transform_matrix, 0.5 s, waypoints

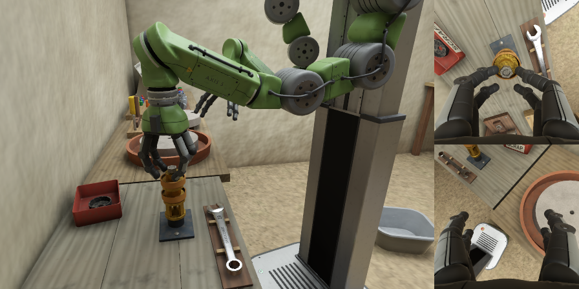R 328 -192 185, 46 34 -82, 50 -86 -9, 126, tips 18 -74 147, 18 74 147, -18 74 147, -18 -74 147. L 568 138 159, 0 0 -100, -79 61 0, 26, tips 18 21 146, 18 -21 147, -18 -21 147, -18 22 146. Base. Camera 670 680 425, -35 -87 -36, -93 37 -1
right matrix: 0.739 0.497 0.456 0.328 0.368 -0.864 0.345 -0.192 0.565 -0.087 -0.821 0.185; gripper: 0.126; thumb: 0.018 -0.074 0.147; index: 0.018 0.074 0.147; middle: -0.018 0.074 0.147; ring: -0.018 -0.074 0.147
left matrix: -0.611 -0.792 -0.004 0.568 -0.792 0.611 -0.002 0.138 0.004 0.002 -1.000 0.159; gripper: 0.026; thumb: 0.018 0.021 0.146; index: 0.018 -0.021 0.147; middle: -0.018 -0.021 0.147; ring: -0.018 0.022 0.146
base: 0.000 0.000 0.000

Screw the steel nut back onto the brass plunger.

right matrix: 0.738 0.497 0.456 0.328 0.368 -0.863 0.346 -0.192 0.566 -0.088 -0.820 0.185
left matrix: 0.452 -0.892 -0.001 0.550 -0.892 -0.452 -0.003 0.140 0.002 0.003 -1.000 0.159; ring: -0.018 0.021 0.147
